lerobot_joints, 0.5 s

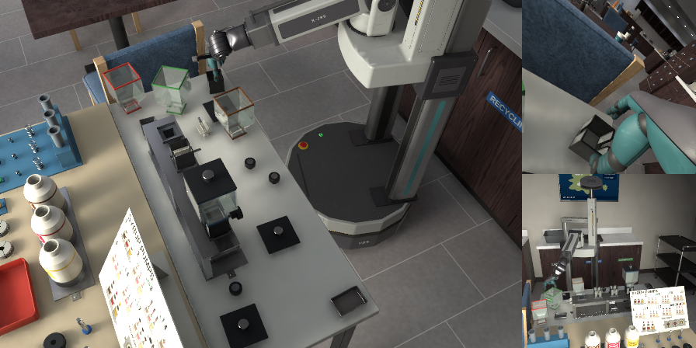R joints 0 72 48 -39 -72 96, 579 -111 88, 0 0 -100, 10 -99 0, 72, tips 15 4 122, 24 91 123, 7 91 123, -8 32 78, -18 33 70. Torso joints 689. Base. Camera 617 1307 1322, -9 -59 -80, -99 16 -1
{"j1.pos": 0.3, "j2.pos": 72.3, "j3.pos": 48.3, "j4.pos": -38.8, "j5.pos": -72.2, "j6.pos": 96.2, "grip.pos": 77, "thumb_x.pos": 15.4, "thumb_y.pos": 4.1, "thumb_z.pos": 121.8, "index_x.pos": 23.5, "index_y.pos": 90.9, "index_z.pos": 122.5, "middle_x.pos": 6.7, "middle_y.pos": 90.9, "middle_z.pos": 123.1, "ring_x.pos": -8.5, "ring_y.pos": 31.7, "ring_z.pos": 78.1, "little_x.pos": -18.4, "little_y.pos": 32.5, "little_z.pos": 69.9, "t1.pos": 689.5, "forward.pos": 0.0, "left.pos": 0.0, "turn_left.pos": 0.0}

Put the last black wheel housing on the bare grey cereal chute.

{"j1.pos": 0.2, "j2.pos": 69.1, "j3.pos": 60.4, "j4.pos": -39.5, "j5.pos": -70.1, "j6.pos": 98.8, "grip.pos": 70, "thumb_x.pos": 15.4, "thumb_y.pos": 7.7, "thumb_z.pos": 121.8, "index_x.pos": 23.5, "index_y.pos": 85.9, "index_z.pos": 123.1, "middle_x.pos": 6.2, "middle_y.pos": 88.8, "middle_z.pos": 122.6, "ring_x.pos": -8.5, "ring_y.pos": 30.7, "ring_z.pos": 78.1, "little_x.pos": -18.2, "little_y.pos": 32.7, "little_z.pos": 70.3, "t1.pos": 689.5, "forward.pos": -0.2, "left.pos": -0.2, "turn_left.pos": 0.0}
